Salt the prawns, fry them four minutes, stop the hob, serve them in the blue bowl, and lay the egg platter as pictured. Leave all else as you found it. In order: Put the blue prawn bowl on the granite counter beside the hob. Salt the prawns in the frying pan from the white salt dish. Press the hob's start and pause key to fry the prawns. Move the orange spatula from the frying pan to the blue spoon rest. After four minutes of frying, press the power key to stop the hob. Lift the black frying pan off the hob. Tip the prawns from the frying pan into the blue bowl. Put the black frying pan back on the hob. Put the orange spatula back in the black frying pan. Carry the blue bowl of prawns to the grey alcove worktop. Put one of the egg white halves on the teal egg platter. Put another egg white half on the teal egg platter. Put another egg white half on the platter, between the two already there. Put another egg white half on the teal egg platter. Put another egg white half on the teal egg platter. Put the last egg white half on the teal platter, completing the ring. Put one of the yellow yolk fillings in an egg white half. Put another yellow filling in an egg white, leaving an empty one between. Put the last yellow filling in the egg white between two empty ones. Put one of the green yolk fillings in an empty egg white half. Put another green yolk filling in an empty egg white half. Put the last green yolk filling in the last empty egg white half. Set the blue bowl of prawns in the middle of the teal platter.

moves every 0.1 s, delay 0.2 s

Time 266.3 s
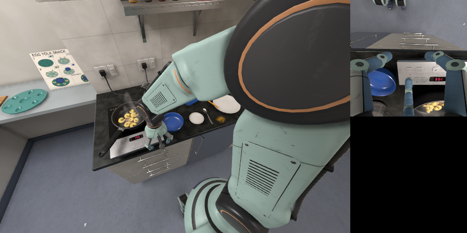C551 R479635317500600500401500515075t500454646i539522647m460523647e526512277 E480552

hold
hold
hold
hold
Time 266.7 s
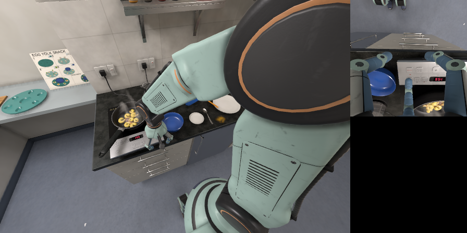C551 R479635317500600500401500515075t500454646i539522647m460523647e526512277 E480552

hold
hold
hold
hold
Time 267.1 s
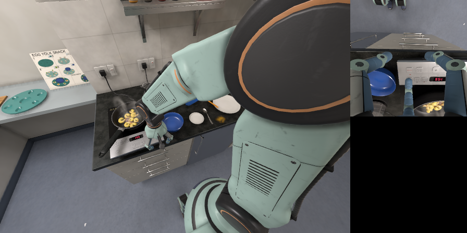C551 R479635317500600500401500515075t500454646i539522647m460523647e526512277 E480552

hold
hold
hold
hold
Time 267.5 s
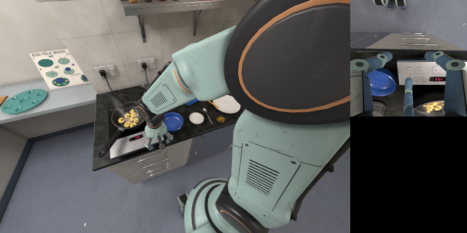C551 R479635317500600500401500515075t500454646i539522647m460523647e526512277 E480552

hold
hold
hold
hold
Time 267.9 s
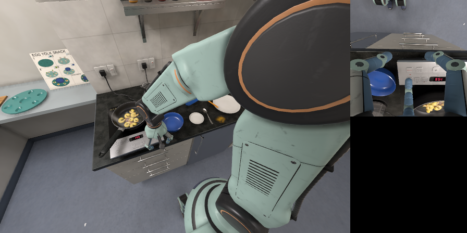C551 R479635317500600500401500515075t500454646i539522647m460523647e526512277 E480552

hold
hold
hold
hold
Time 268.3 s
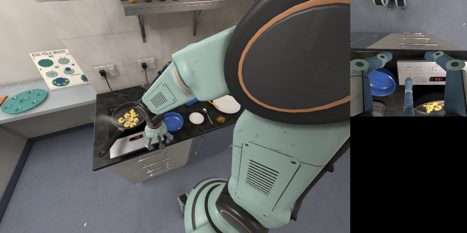C551 R479635317500600500401500515075t500454646i539522647m460523647e526512277 E480552

hold
hold
hold
hold
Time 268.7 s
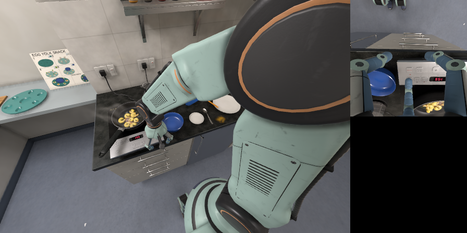C551 R479635317500600500401500515075t500454646i539522647m460523647e526512277 E480552

hold
hold
hold
hold
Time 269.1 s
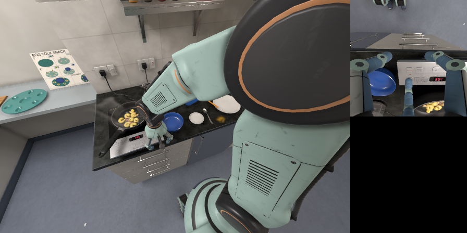C551 R479635317500600500401500515075t500454646i539522647m460523647e526512277 E480552

hold
hold
hold
hold
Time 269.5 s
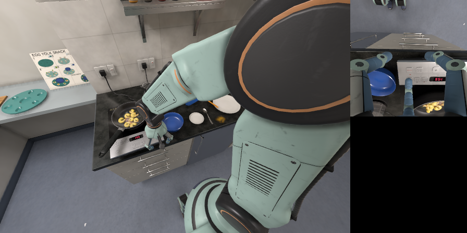C551 R479635317500600500401500515075t500454646i539522647m460523647e526512277 E480552

hold
hold
hold
hold
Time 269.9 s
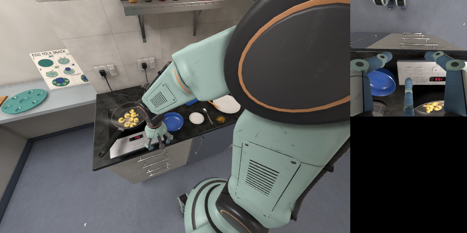C551 R479635317500600500401500515075t500454646i539522647m460523647e526512277 E480552

hold
hold
hold
hold
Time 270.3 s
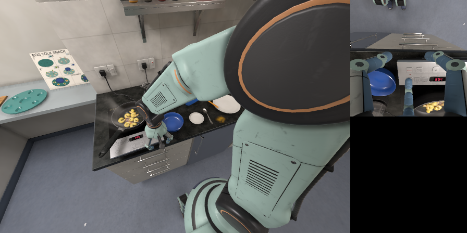C551 R479635317500600500401500515075t500454646i539522647m460523647e526512277 E480552

hold
hold
hold
hold
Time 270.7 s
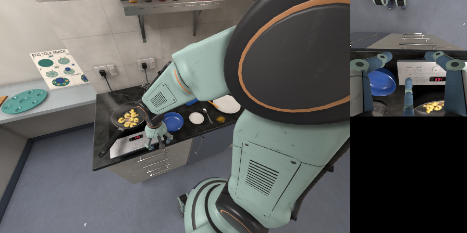C551 R479635317500600500401500515075t500454646i539522647m460523647e526512277 E480552

hold
hold
hold
hold
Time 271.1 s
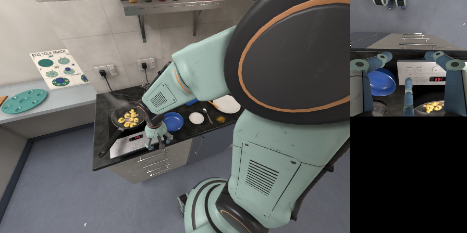C551 R479635317500600500401500515075t500454646i539522647m460523647e526512277 E480552

hold
hold
hold
hold
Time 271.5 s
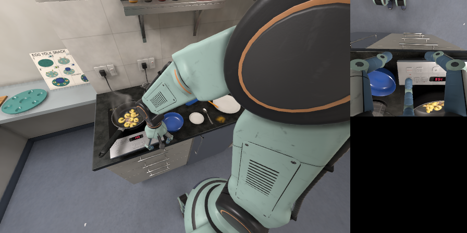C551 R479635317500600500401500515075t500454646i539522647m460523647e526512277 E480552

hold
hold
hold
hold
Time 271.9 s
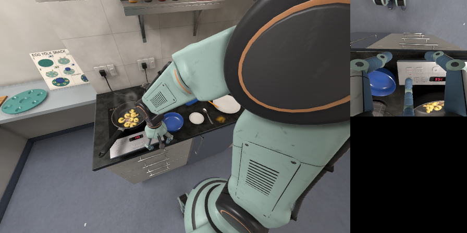C551 R479635317500600500401500515075t500454646i539522647m460523647e526512277 E480552

hold
hold
hold
hold
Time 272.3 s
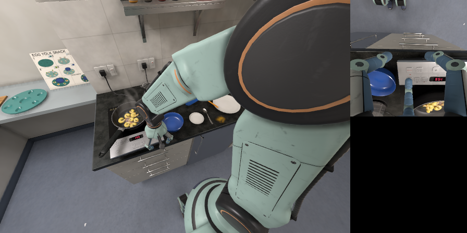C551 R479635317500600500401500515075t500454646i539522647m460523647e526512277 E480552

hold
hold
hold
hold
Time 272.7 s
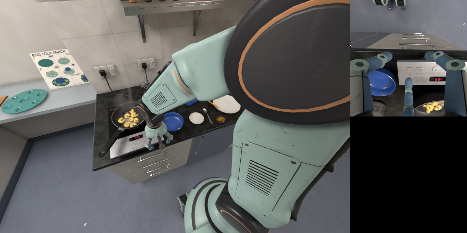C551 R479635317500600500401500515075t500454646i539522647m460523647e526512277 E480552

hold
hold
hold
hold
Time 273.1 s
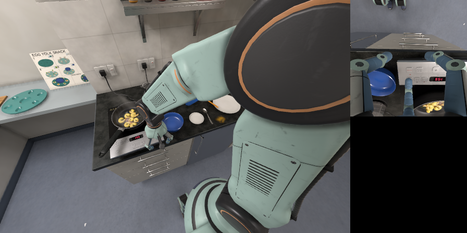C551 R479635317500600500401500515075t500454646i539522647m460523647e526512277 E480552

hold
hold
hold
hold
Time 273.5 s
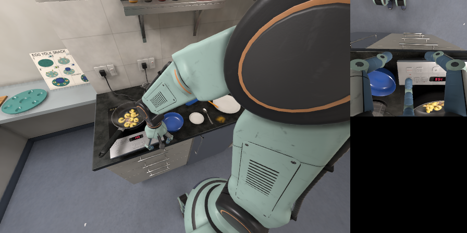C551 R479635317500600500401500515075t500454646i539522647m460523647e526512277 E480552

hold
hold
hold
hold
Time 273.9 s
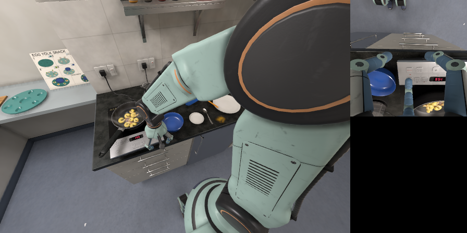C551 R479635317500600500401500515075t500454646i539522647m460523647e526512277 E480552

hold
hold
hold
hold
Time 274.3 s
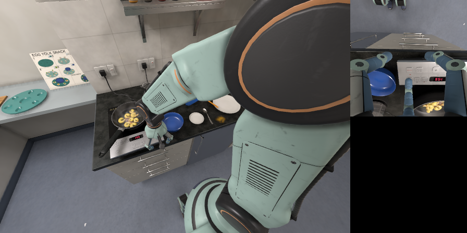C551 R479635317500600500401500515075t500454646i539522647m460523647e526512277 E480552

hold
hold
hold
hold
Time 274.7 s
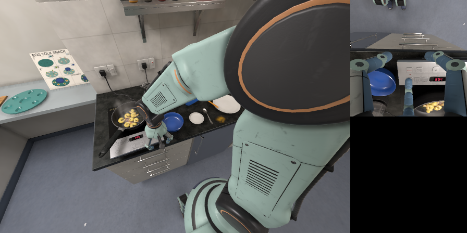C551 R479635317500600500401500515075t500454646i539522647m460523647e526512277 E480552

hold
hold
hold
hold
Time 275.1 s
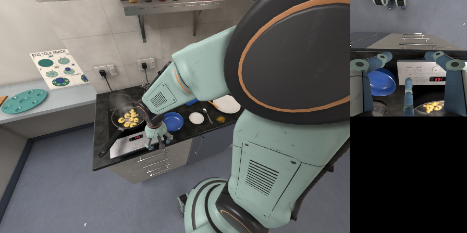C551 R479635317500600500401500515075t500454646i539522647m460523647e526512277 E480552

hold
hold
hold
hold
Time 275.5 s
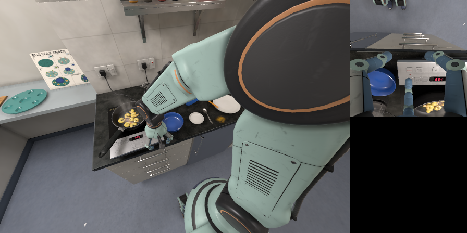C551 R479635317500600500401500515075t500454646i539522647m460523647e526512277 E480552

hold
hold
hold
hold
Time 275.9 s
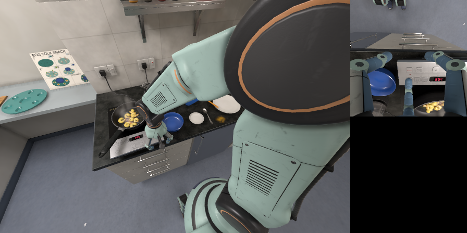C551 R479635317500600500401500515075t500454646i539522647m460523647e526512277 E480552

hold
hold
hold
hold
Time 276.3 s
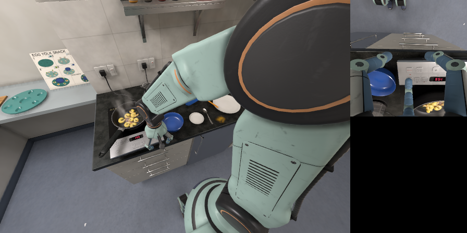C551 R479635317500600500401500515075t500454646i539522647m460523647e526512277 E480552

hold
hold
hold
hold
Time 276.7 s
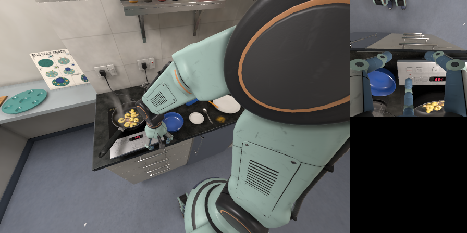C551 R479635317500600500401500515075t500454646i539522647m460523647e526512277 E480552

hold
hold
hold
hold
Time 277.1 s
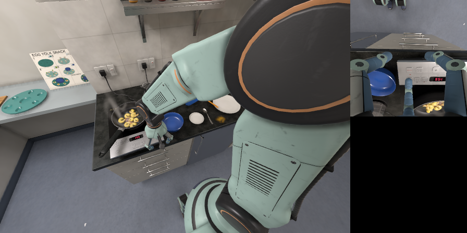C551 R479635317500600500401500515075t500454646i539522647m460523647e526512277 E480552

hold
hold
hold
hold
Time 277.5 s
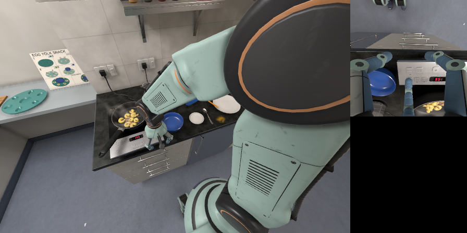C551 R479635317500600500401500515075t500454646i539522647m460523647e526512277 E480552

hold
hold
hold
hold
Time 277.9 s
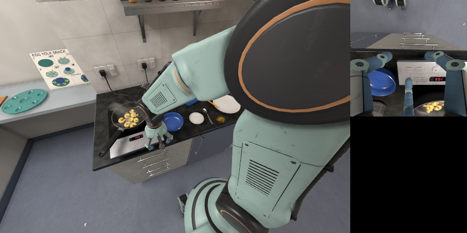C551 R479635317500600500401500515075t500454646i539522647m460523647e526512277 E480552

hold
hold
hold
hold
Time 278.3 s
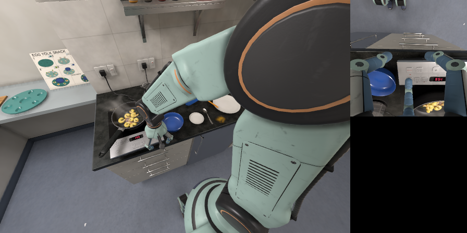C551 R479635317500600500401500515075t500454646i539522647m460523647e526512277 E480552

hold
hold
hold
hold
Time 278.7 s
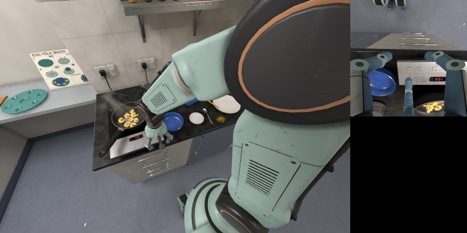C551 R479635317500600500401500515075t500454646i539522647m460523647e526512277 E480552

hold
hold
hold
hold
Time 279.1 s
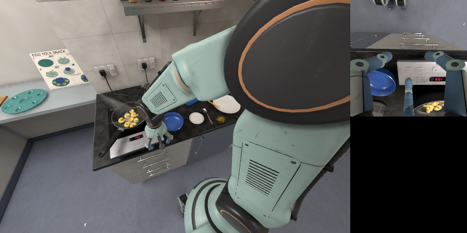C551 R479635317500600500401500515075t500454646i539522647m460523647e526512277 E480552

hold
hold
hold
hold
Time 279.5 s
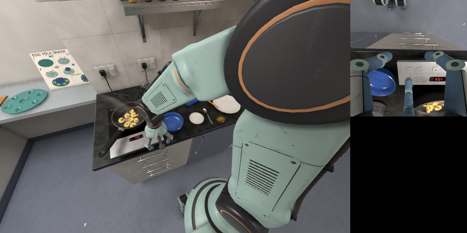C551 R479635317500600500401500515075t500454646i539522647m460523647e526512277 E480552

hold
hold
hold
hold
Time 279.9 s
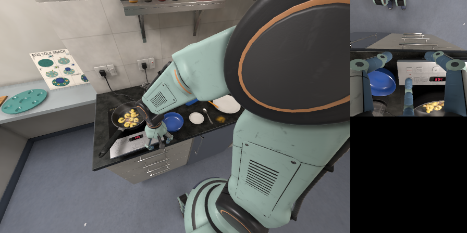C551 R479635317500600500401500515075t500454646i539522647m460523647e526512277 E480552

hold
hold
hold
hold
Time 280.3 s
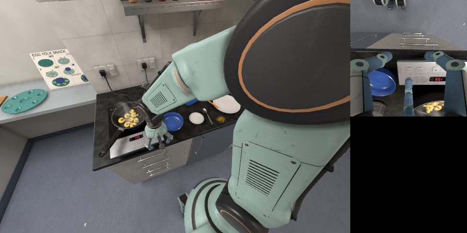C551 R479635317500600500401500515075t500454646i539522647m460523647e526512277 E480552

hold
hold
hold
hold
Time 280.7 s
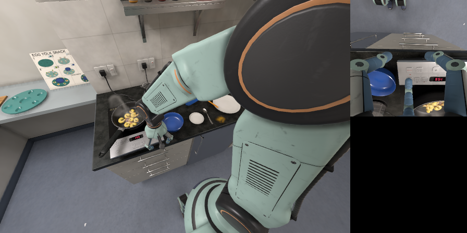C551 R479635317500600500401500515075t500454646i539522647m460523647e526512277 E480552

hold
hold
hold
hold
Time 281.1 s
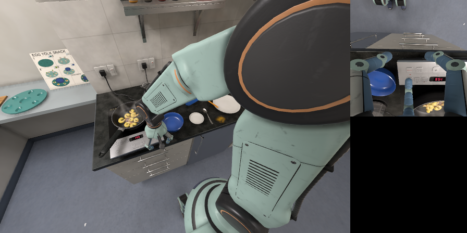C551 R479635317500600500401500515075t500454646i539522647m460523647e526512277 E480552

hold
hold
hold
hold
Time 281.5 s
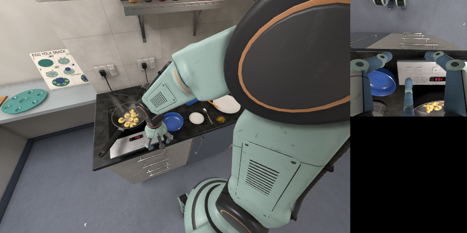C551 R479635317500600500401500515075t500454646i539522647m460523647e526512277 E480552

hold
hold
hold
hold
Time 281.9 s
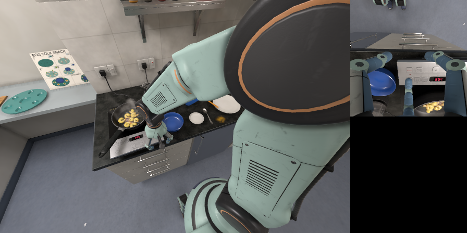C551 R479635317500600500401500515075t500454646i539522647m460523647e526512277 E480552

hold
hold
hold
hold
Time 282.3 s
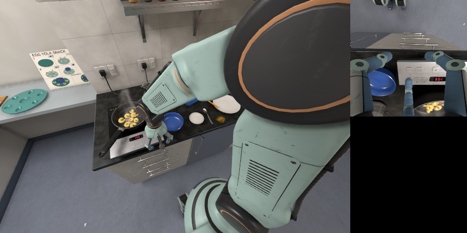C551 R479635317500600500401500515075t500454646i539522647m460523647e526512277 E480552

hold
hold
hold
hold
